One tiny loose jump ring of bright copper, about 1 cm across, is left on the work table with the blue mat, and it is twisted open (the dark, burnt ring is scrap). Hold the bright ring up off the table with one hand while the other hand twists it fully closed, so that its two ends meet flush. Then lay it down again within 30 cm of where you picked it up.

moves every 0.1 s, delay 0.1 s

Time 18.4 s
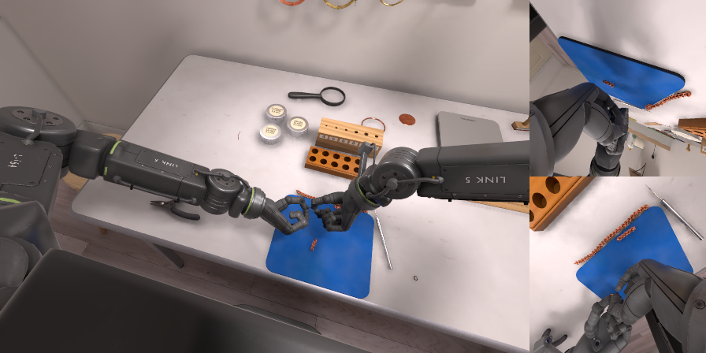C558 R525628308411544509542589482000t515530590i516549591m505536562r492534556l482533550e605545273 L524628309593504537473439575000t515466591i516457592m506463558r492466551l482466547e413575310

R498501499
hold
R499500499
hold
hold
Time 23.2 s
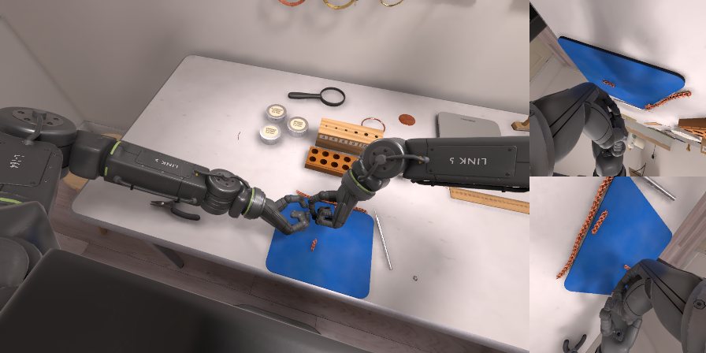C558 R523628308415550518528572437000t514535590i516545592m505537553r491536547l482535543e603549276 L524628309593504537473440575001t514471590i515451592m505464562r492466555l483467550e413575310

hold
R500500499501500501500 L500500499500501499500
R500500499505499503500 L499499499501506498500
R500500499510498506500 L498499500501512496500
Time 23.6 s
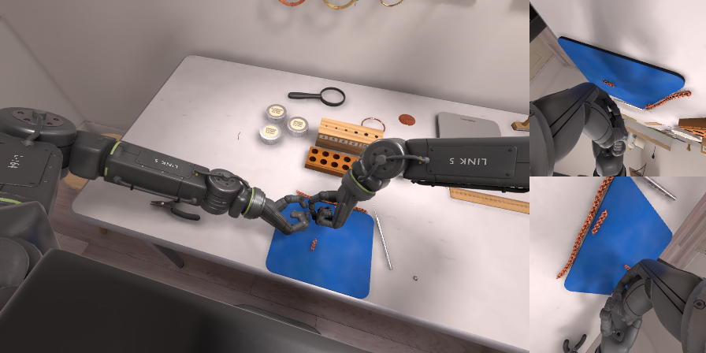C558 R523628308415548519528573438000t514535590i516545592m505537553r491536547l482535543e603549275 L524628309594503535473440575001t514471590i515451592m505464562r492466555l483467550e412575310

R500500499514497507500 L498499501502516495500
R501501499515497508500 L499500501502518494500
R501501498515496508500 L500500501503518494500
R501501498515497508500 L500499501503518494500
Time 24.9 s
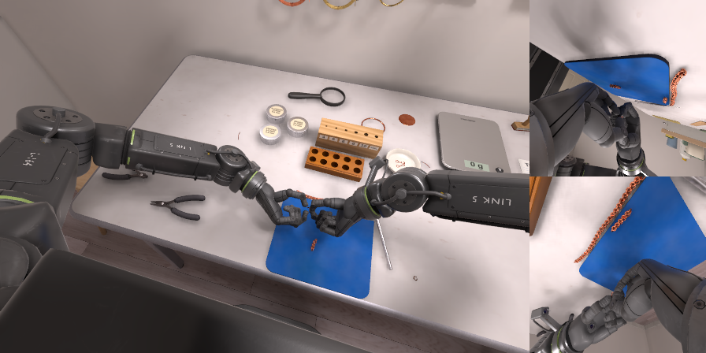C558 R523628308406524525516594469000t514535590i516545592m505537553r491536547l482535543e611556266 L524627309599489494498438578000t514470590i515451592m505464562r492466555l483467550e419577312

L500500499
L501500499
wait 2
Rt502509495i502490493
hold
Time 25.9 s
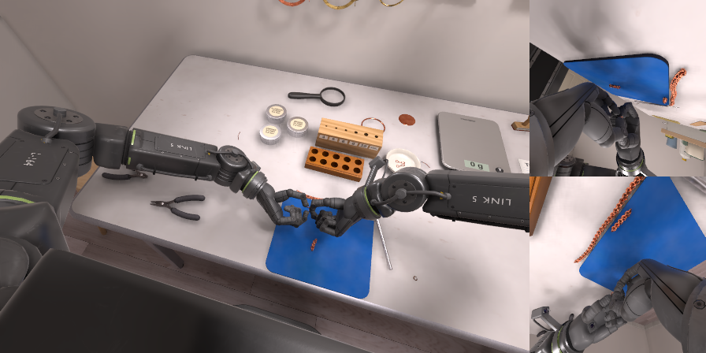C558 R523628308406524525516594469000t515535590i516544592m505537553r491536547l482535543e611556266 L524627309599489494498438578000t514470590i515451592m505464562r492466555l483467550e419577312

L499499500
hold
Lt500496500i500505500
hold
Lt500496500i501505500
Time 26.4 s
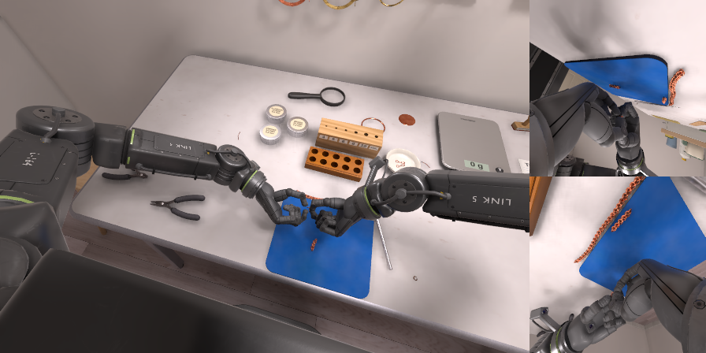C558 R523628308406524525516594469000t515535590i516544592m505537553r491536547l482535543e611556266 L524627309599489494498438578000t514468590i515454592m505464562r492466555l483467550e419577312

Lt500496500i500504499
Lt500499499i500502499
Lt501498498i501503498m500500498r500500498l500500498
Lm500500497
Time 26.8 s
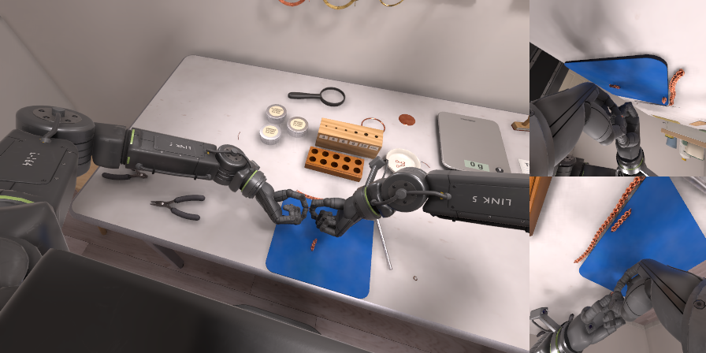C558 R523628308406524525516594469000t515535590i516544592m505537553r491536547l482535543e611556266 L524627309599489494498438578000t514467591i516456592m505464562r492466555l483467549e418576312

Lt501496498i501504498r500500498l500500498
Lm500500497r500500498l500500498
Lr500500498
Lt500497499m500500497r500500498l500500498
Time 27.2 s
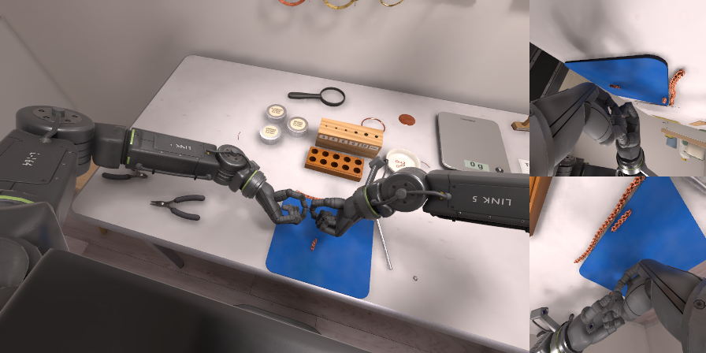C558 R523628308406524525516594469000t515535590i516544592m505537553r491536547l482535543e611556266 L524627309599489494498438578000t515467590i516456592m505463558r492466552l482467547e418576312

Li500503499r499500498l500499499
Lt500498499i500502499m500500499
L501499499m500500501r500499500
Lm500500502r500500501l500500501
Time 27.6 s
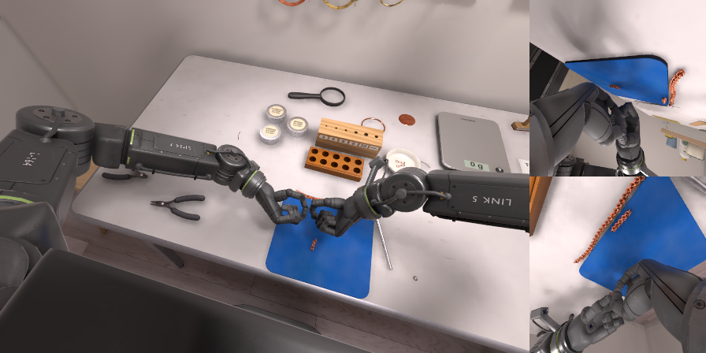C558 R523628308406524525516594469000t515535590i516544592m505537553r491536547l482535543e611556266 L524627309599489494498438578000t514467590i516456592m505464556r491466550l482466546e418577312

Lt500499499i500501499m500500502r500500502
L501499499m500500502l500501502
Lt500499500m500500502
Lr500500501
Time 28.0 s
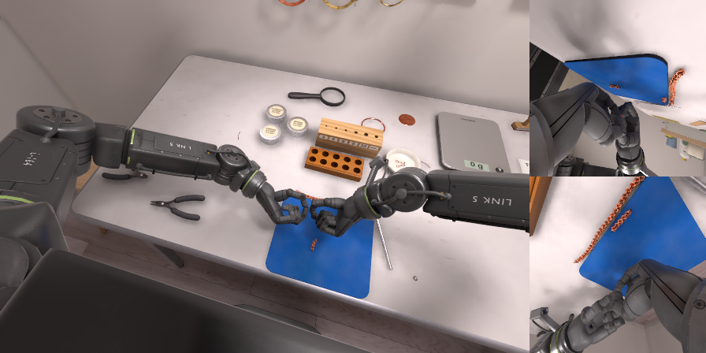C558 R523628308406524525516594469000t515535590i516544592m505537553r491536547l482535543e611556266 L524627309599489494498438578000t514467590i516456591m505464559r492466552l482467547e419576312

hold
Rt502510494i502489492 Lt501496498i501504498r500500501
Rt502511494 Lt501492496i501507496m500500499r500500499l501499499
Lt502487493i502510494m500500498r500500498l501499498
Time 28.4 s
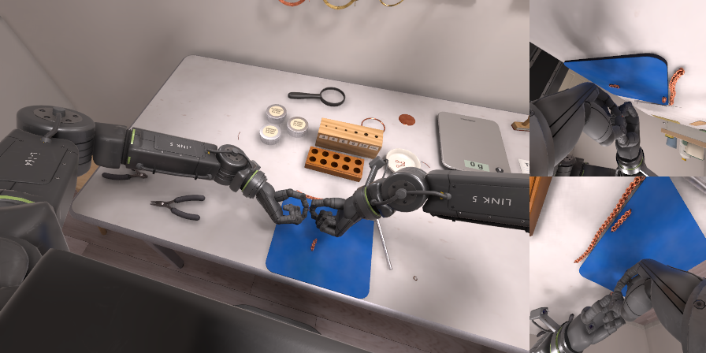C558 R523628308406524525516594469000t515536589i516544591m505537553r491536547l482535543e611556266 L524627309599489494498438578000t514467590i516457591m505464559r492466553l482467548e419576312

Rt501509495i502491495 Lt502487493i502510494m500500497
R499499500497500501500t501505497i501494497r500500501 L500500499503500500500t502489493i502509494r500500498l500500498
R499499500491500501500t500502499i500497499m500500502r500499502l500499502 L501500499507499500500t502488493i502510493m500500497r500500498l500500498
R499499500485501501500i501497498m500500503r500499503 L501500498511499499500r500500498
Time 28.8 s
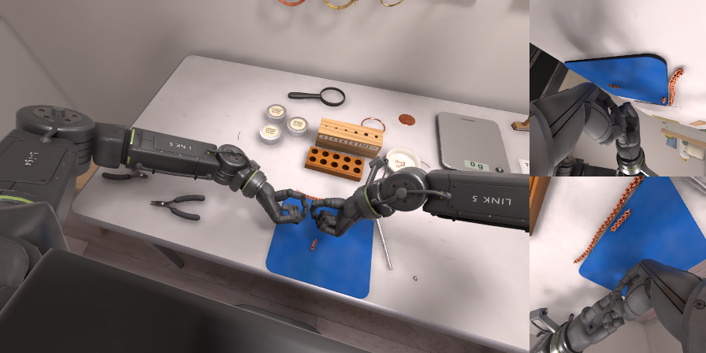C558 R523628308406525524515593465000t515536589i516544591m505537553r491536548l482535543e611557266 L524627309599489494498435576000t514467591i516457591m505464556r492466550l482466545e418576312

R499498500482501501500m500499504r500499503l500499503 L501500498514499499500m500500498r500499498l500499498
R499498500481502501500 L500500498515499499500m500499498r500499498
R499498500481502501500r500500502 L500500499515499499500
R499498500484501501500m500500501 L501500499512499500500
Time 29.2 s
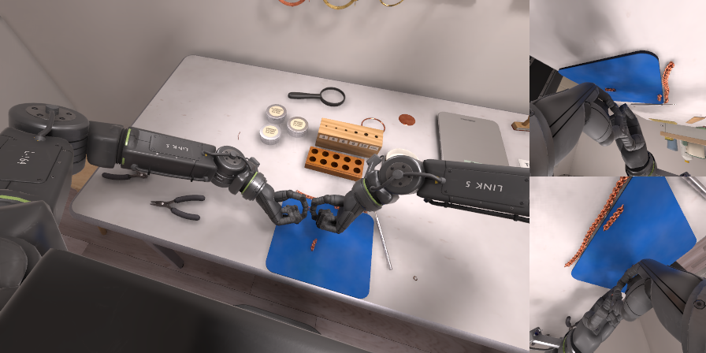C558 R524628308406528520513583445000t515536589i516544591m505536557r491535551l482534546e609559268 L524627309599489493496423564000t513466590i516457591m505463553r492465548l482465543e417575312

L501500499507499500500t503490494i502509494m500499499r500499499
R499499500496500500500t501503499i500496498l501499501 Lt504489494i502510494
Rt501504499i500495498 Lt504489493i502510493
Rt501504498r500500499l501500500
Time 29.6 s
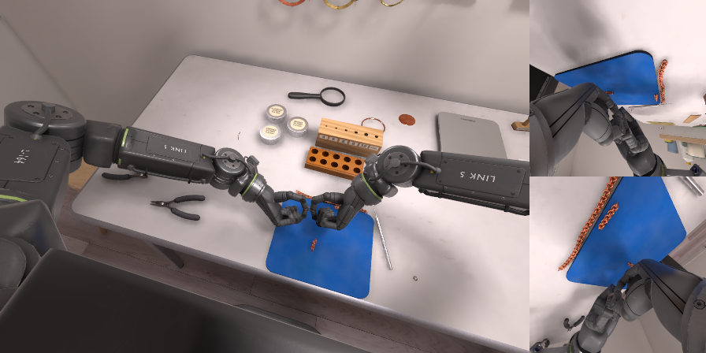C558 R524628308406530518513578439000t514536589i516544591m505537558r491535552l482533547e608559269 L524628309599490493496420559000t513466590i516457592m505462553r492464547l482465543e416574312

Rt501505498i501494497m500500499
R499499498t501503499i501496498m500500498r500500498l500500498 L501499499
R501499498t500501500i500498499r500501498l500500498
R502498498503499500500t501500500i500499500r500500499l500500499e501495500 L501498499497500500500
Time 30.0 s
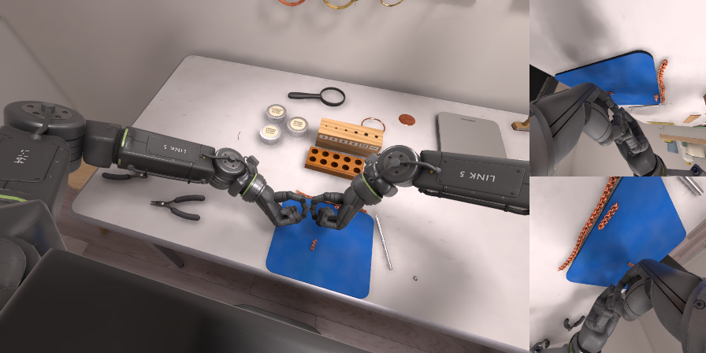C558 R524628308406530518513578439000t514536589i516544591m505537556r491535550l482534545e608559269 L524627309599490493496420559000t513466590i516457591m505462553r492464547l482465543e416574312

R502498498509496500500t500497500i500502500m500500502r500500502l500500501e503497497 L501497499491500500500t504490495i502509494
R502497499514494501500t500495501i500505501m500500504r500500502l501498503 L500497499486499501500t503494497i501506497l500499499
R502497499517493501500t500495500r500499506l500499504 L500496499483499501500t503495497i501505497
R501497499518492501500t500496501i499504501m500500505 L500496499483499501500
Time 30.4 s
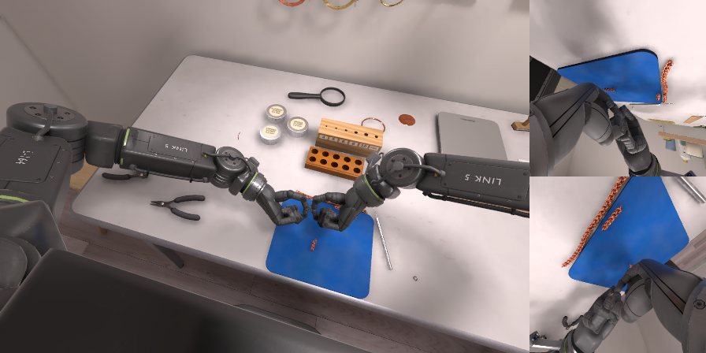C558 R524627308405527517515585450000t514531590i516548592m505536559r492535552l482532547e610558267 L524627309599490496496429570000t514466590i516457592m505462553r492464547l482465543e417575312

R501497499518492500500i499502500r500499503l500501502 L500496499483499500500
R501497499518492500500t500500501i499500499r500500501 L500496499483499500500
R501497500518492500500i500499499l501500501 L499496499482499501500
R501497499518492501500t500501500e504498495 L499496499482499501500
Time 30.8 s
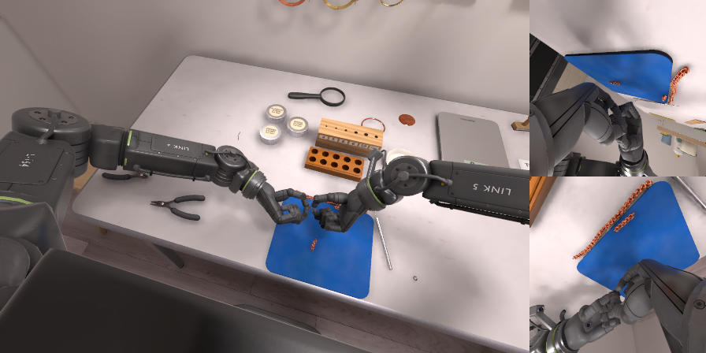C558 R525626308404523513519594472001t515530591i515549592m506536562r492534555l482533549e612558265 L524626309599490499495445583000t515466590i516457592m505462553r492464547l481464542e418577312

R500497500518492501500 L500496499482499501500
R499498499514494501500 L500497499486499500500
R498499499509497500500
R497500499 L500499499497500500500
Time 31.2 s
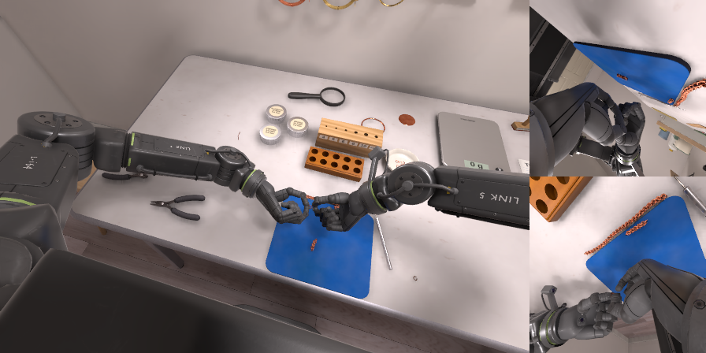C558 R524625308403521509520598490000t515530591i515549592m506536562r492534556l482533550e613557263 L524625309600491502495460592000t515466590i516457592m505462553r492464547l481464542e418579311

R497500499
R497500500
hold
hold
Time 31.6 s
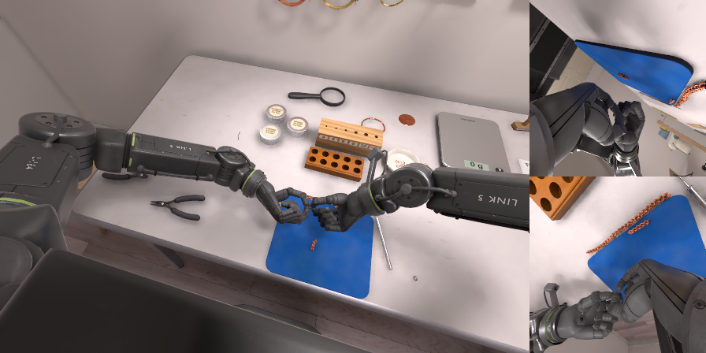C558 R524625308403521509520598491000t515530591i515549592m506536562r492534556l482533550e613557264 L524624309600491502495461592000t515466590i516457592m505462553r492464547l481464542e418579311

hold
R500500498501505498500
R499499497502511495500
R499499496502516493500e496477508
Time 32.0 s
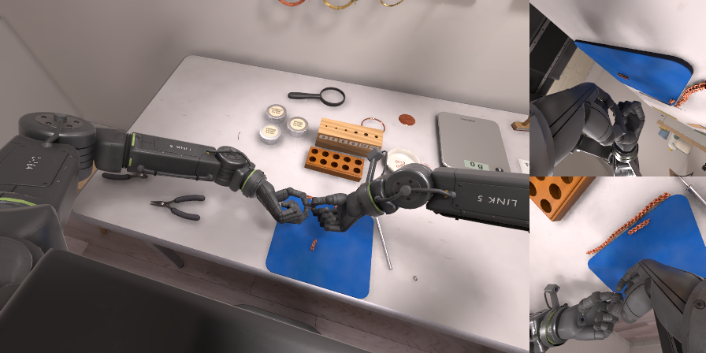C558 R524626308404523514522597491000t515530591i515549592m506536562r492534556l482533550e612555265 L524624309600491502495461592000t515466590i516457592m505462553r492464547l481464542e418579311

R498498495503517493500e497485505
R498498496503517494500 Le501497502
R497498497503516495500
R498499499502512496500 Lt500495498
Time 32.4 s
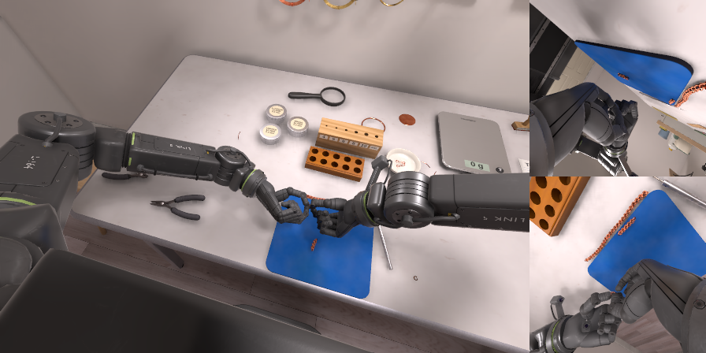C558 R523625308411529534527596490000t515530591i515549592m506536562r492534556l482533550e612552265 L524624309600491502495461592000t515466590i516457592m505462553r492464547l481464542e419578312

hold
hold
hold
hold
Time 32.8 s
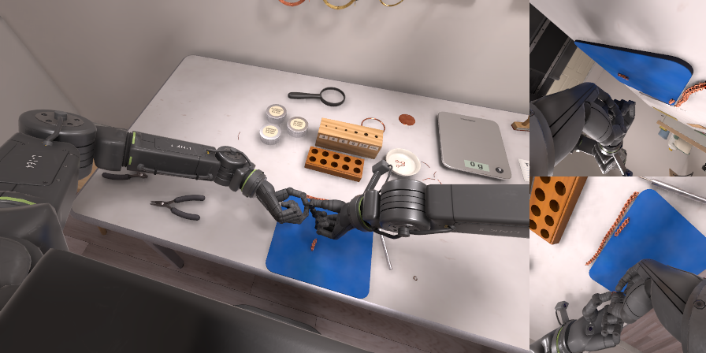C558 R523625308413531539529595489000t514530591i515549592m506536562r492534556l482533550e612555265 L524624309600491502495461592000t515466591i516457592m505462553r492464547l481464542e419578312

hold
R500499500t500502500i500497500
Rt500504500i500495500
Rt500504500i501495500
Rt500504500i501495500
Rt500499500i500499500
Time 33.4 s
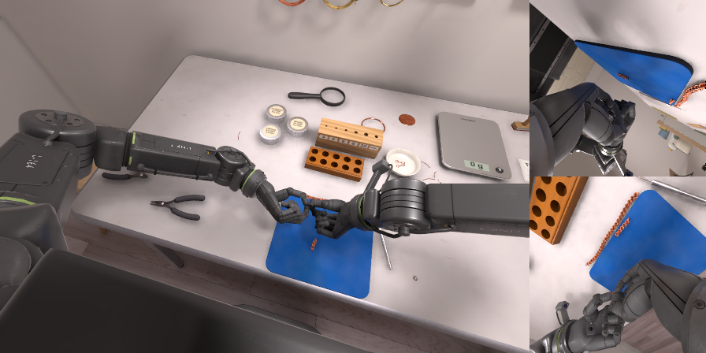C558 R523625308413531539529595489000t514534591i516545592m506536562r492534556l482533550e612555265 L524624309600491502495461592000t515466591i516457592m505462553r492464547l481464542e419578312

Rt500502498i500497498m500500499r500500499l500500499
Rt501503498i501496497m500500497r500500497l500500498
hold
Rm500500497l501500498
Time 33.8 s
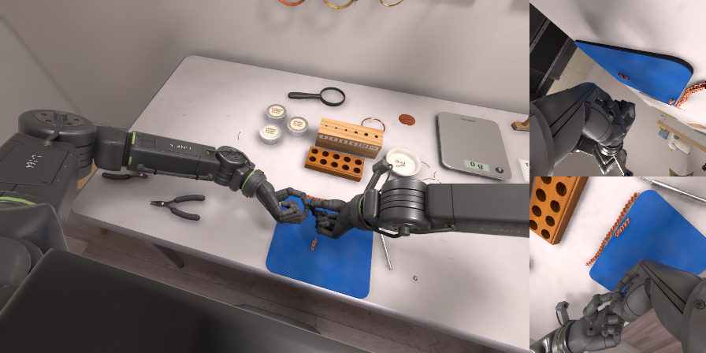C558 R523625308413531539529595489000t515534590i516544592m506536561r492534554l482533549e612555265 L524624309600491502495461592000t514466591i516457592m505462553r492464547l481464542e419578312

Rm500500497r500500498l501500498
Rr500500498
Rm500500497r500500498l500500498
Rt500504498i500495497r500500498
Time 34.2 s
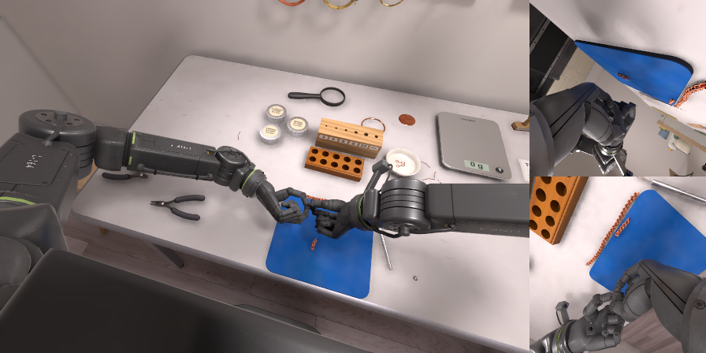C558 R523625308413531539529595489000t515534590i517544592m506537557r492534551l483533546e613555265 L524624309600491502495461592000t514466591i516457592m505462553r492464547l481464542e419578312

Rt501507497i501492495m500500497r500500498l500501498
Rr500500498
Rr500501498
Rm500501498l500501499
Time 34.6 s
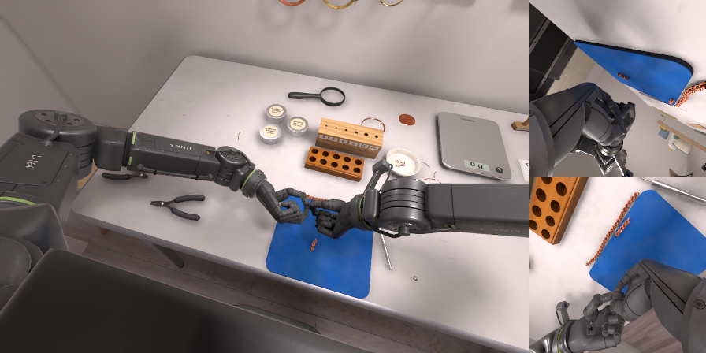C558 R523625308413531539529595489000t515535590i516544592m506537553r492534549l482534544e612555265 L524624309600491502495461592000t514466591i516457592m505462553r492464547l481464542e419578312

hold
Rr500501499l500501499
hold
Lt501497498i501504497
Lt500499499i500501499
Rr499501499 Lt500501500i500499500
Lt500502500
Lt500503500i500498500
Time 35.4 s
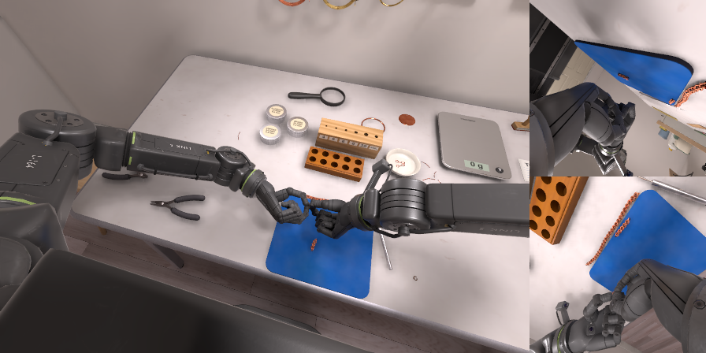C558 R523625308413531539529595489000t515535590i516544592m506538553r492536547l482535543e612555265 L524624309600491502495461592000t514467590i516456592m505462553r492464547l481464542e419578312

Lt500503500i500497500
Li499496500
hold
hold
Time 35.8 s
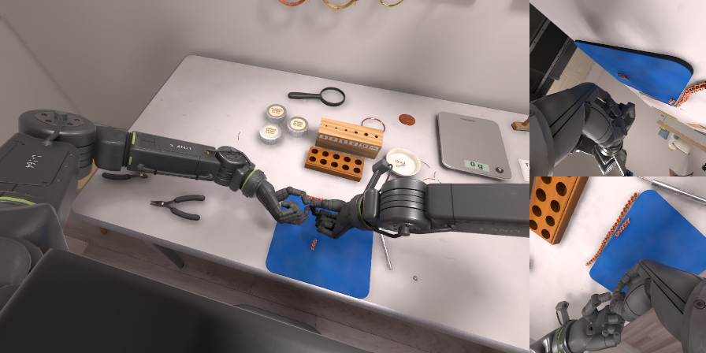C558 R523625308413531539529595489000t515535590i516544592m506538553r491536547l482535543e612555265 L524624309600491502495461592000t514470590i516453592m505462553r492464547l481464542e419578312

Li500499500m500501504r500500501l500502502
Li500499500m500500505r500502505l501502505
Lm500500505r500501504l500501503
Lm500500505r500502504l501501505
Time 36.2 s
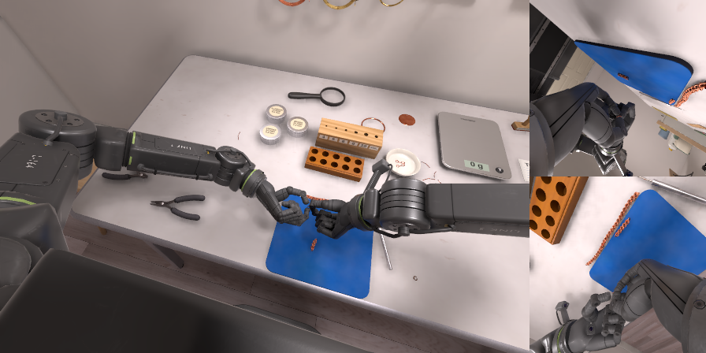C558 R523625308413531539529595489000t515535590i516544592m506538553r491536547l482535543e612555265 L524624309600491502495461592000t514470590i515451592m505463556r492465550l482466545e419578312

Lm500501504r500501504
R500500499i502491494 Lm500500502r500501504
R500500499501497503500 L499499499504501503500m500500502r500500502
R500501499501493507500 L498498499509503505500r500500501l500500501
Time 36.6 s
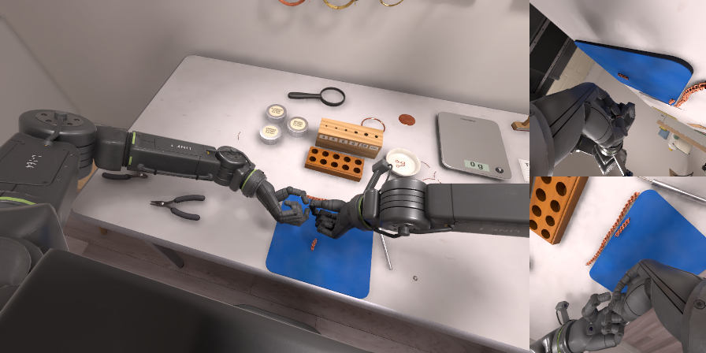C558 R523625308413531539529595489000t515535590i516544592m506538553r491536547l482535543e613555265 L524624309600491502495461592001t514470590i515451592m506463560r492467554l482467549e419577312

R501500499500491509500 L498498499512505507500r500500501
R501501500500491509500e499493502 L499498499513505508500m500500501
R501500501501491509500e503504496 L500498499513505508500
R501500501501491510500 L500497498513505508500
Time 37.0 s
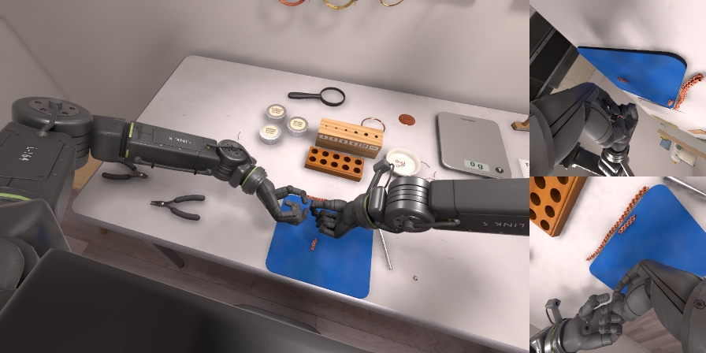C558 R523625308407522530520598491000t515535590i516543592m506538553r491536547l482535543e613552265 L524624309600499496503449586000t514470590i515451592m506463562r492467555l482467550e419571315

R501500500501490510500 L501497498513505508500
R500500499501491509500 L501497498512505508500
R500499499501493507500 L501498499508504506500
L500499499504502503500
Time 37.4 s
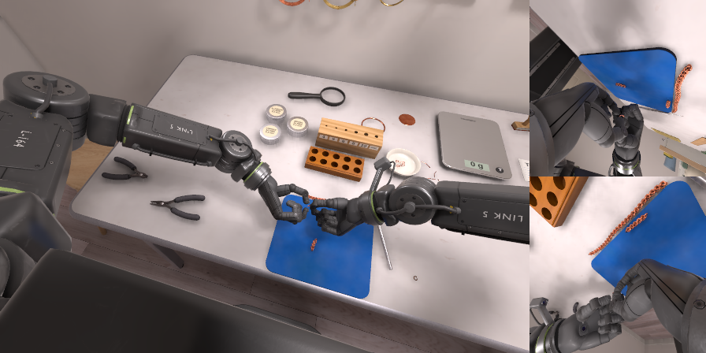C558 R523625308403511519510599494000t515535590i516543592m506538553r491536547l482535543e615561260 L524624308599510491513437577000t514470590i515451592m506463562r492467555l482467550e422563318

hold
R499500499500500500500
hold
hold
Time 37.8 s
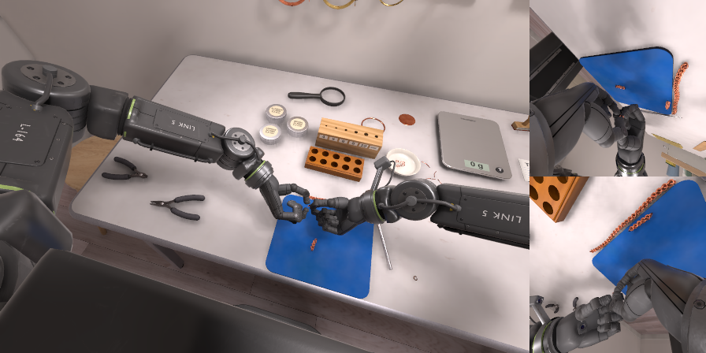C558 R523625308402509518508600494000t515535590i516543592m506538553r491536547l482535543e615562259 L524624309599511490515436575000t514470590i515451592m506463562r492467555l482467550e422563318

L500499498501493500500
L500500498502486500500
L499500497502481500500
L499500497502480500500
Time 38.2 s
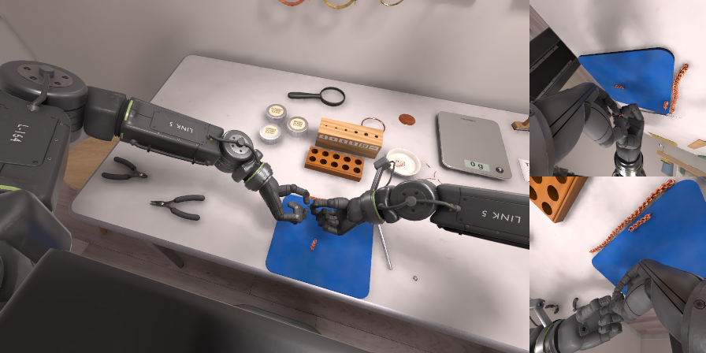C558 R523625308402509518508600494000t515535590i516543592m506538553r491536547l482535543e615562259 L524624309599512500508435575000t514470590i515451592m506463562r492467555l482467550e419562317

L500499497502480500500
L501499497502480500500
R500499499 L501499497502479500500
L501499497502480499500
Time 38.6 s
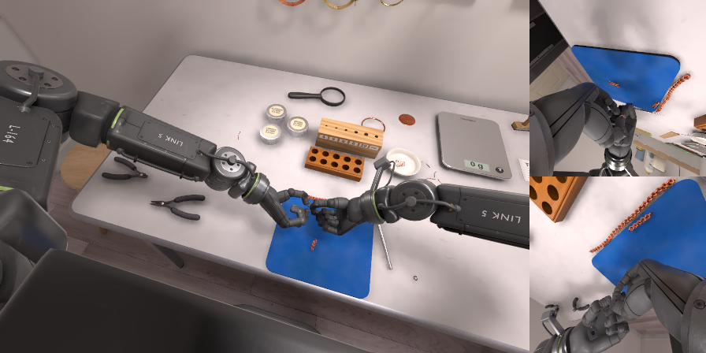C558 R523625308402509518508600494000t515535590i516543592m506538553r491536547l482535543e615562259 L524624309596511524489433573000t514470590i515451592m506463562r492467555l482467550e418561317

L500499498502486500500
hold
hold
L500500499
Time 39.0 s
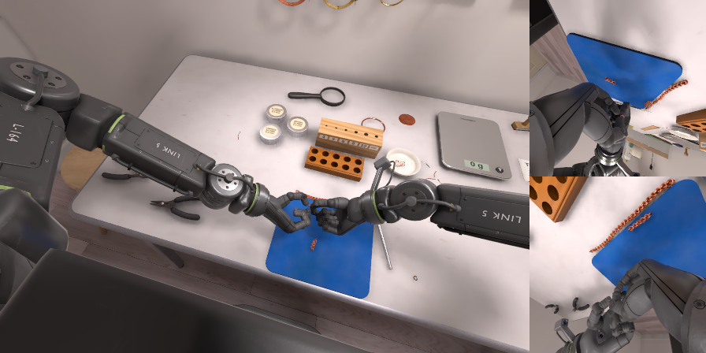C558 R523625308402509518508600494000t515535590i516543592m506538553r491536547l482535543e615562259 L524624309591511539478432570000t514470590i515451592m506463562r492467556l482467550e419561317

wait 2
L500500499
Lt500498500i500503500
Lt500495500i500505500
hold
Lt500496500i501505499
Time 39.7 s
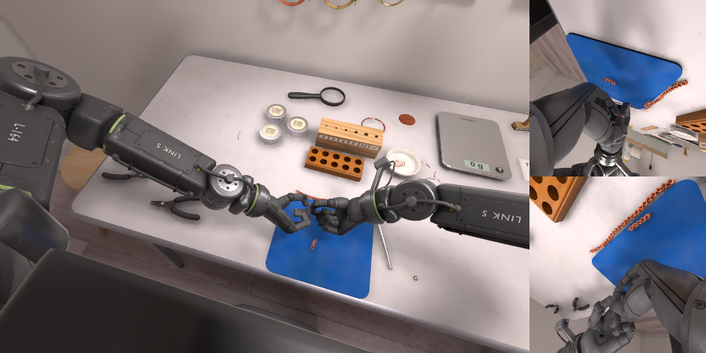C558 R523625308402509518508600494000t515535590i516543592m506538553r491536547l482535543e615562259 L524624309591511539478432570000t514467591i516455592m506463562r492467555l482467550e419561317

Lt500500499i500501499
L500500499t501498498i501503498m500500499r500500499l500500499
Lm500500497r500500497l500500498
Lt501497498i501503498
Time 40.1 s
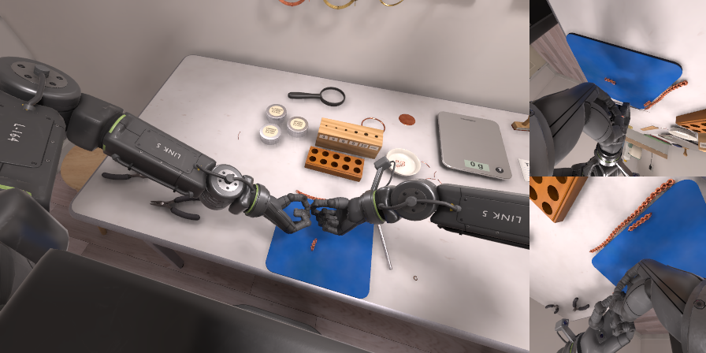C558 R523625308402509518508600494000t515535590i516543592m506538553r491536547l482535543e615562259 L524624309591511539478432570000t514467590i516456591m506463561r492467554l482467549e419561317

Lm500500497l501500498
Lm500500497r500500498l501500498
Rt502509496i502490493 Lt500495498i500504498r500500498
Rt502510495i503489492 L500500500500503499500t501494497i501505497m500500497r500500498l500500498
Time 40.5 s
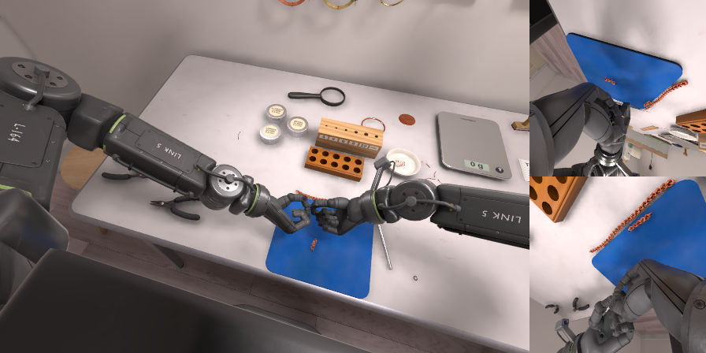C558 R523625308402509518508600494000t515535590i516543592m506538553r491536547l482535543e615562259 L524624309591511539478432570000t514467590i516456591m506463557r492467552l483467547e419561317

L500500500501507499500i501506497r500499498
R499499499t502511494i503488491 L499500500501511499500t501493497l500499499
R498499499 L499499501502514499500t501492496i500507496l500499499
L500500502502517499500i500508496r499499499
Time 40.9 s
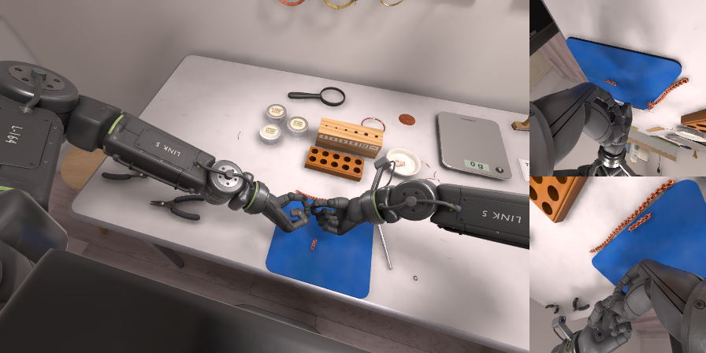C558 R523625308402509518508600494000t515535590i516544592m506538553r491536547l482535543e615562259 L524624309595509529485431571000t514467590i517456591m506463555r492466550l482466545e417562316

R498500499 L501500502502518499500t502491495i501508495m500500499
R498500499 L501500502501518499500
L501499502501517499500t502489494i500509493r500499499l500499499
R497499498 L502499501501516499500
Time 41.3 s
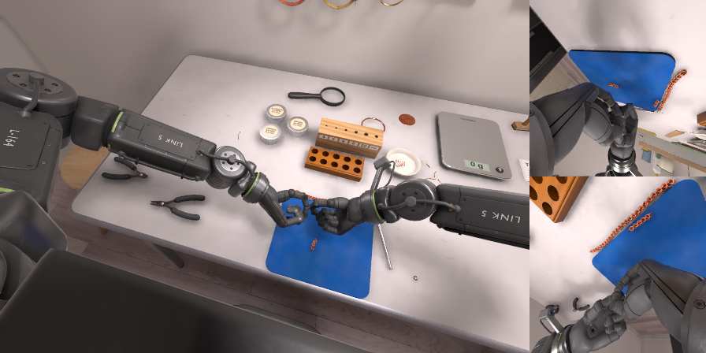C558 R523625308402509518508600494000t515535590i516544592m506538553r491536547l482535543e615562259 L524624309599508508500430572000t514466590i516456591m506463554r491465549l482466545e417564316

L502499501502514499500t503489494i502510493m500499499r500499498l500499499
L502499501501509499500
Rt502507497i502491494 L502500501501505500500
Rt501503499i501494496m500500502r500500501l500500501
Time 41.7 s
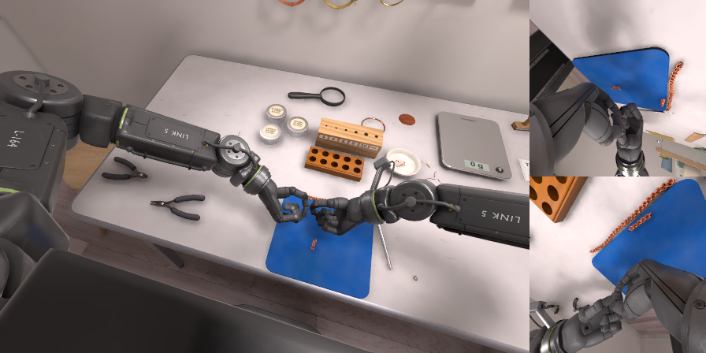C558 R523625308402509518508600494000t515535590i516544592m506538553r491536547l482535543e615562259 L524624309600507496508430571000t514465589i516456591m506462554r492464547l482465544e419565316

Rm500500503r500499502l500499502
L503499500i502510494m500500499l500500499
R497499499499500500500m500499503r500499503l501499502 Lt502492496i502509495
R497499499495500501500 L503498499500503500500t502493497i502508496
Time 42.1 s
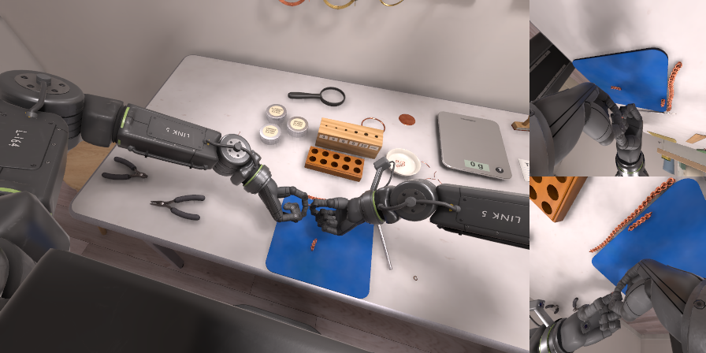C558 R523625308402509518508600494000t515534590i516544591m506537556r491535550l482534545e615562259 L524624309600508495509430570000t514465589i516457590m506462553r492464547l481465543e419565317

R496499499490501502500 L503498500500506502500t501494498i501507497e511494506
R496499499486501503500 L504498500501508502500t501495498i501506497
R496499500485501503500r500500499 L504498500501508503500
R496499500484501503500i501495497 L505499500500509502500
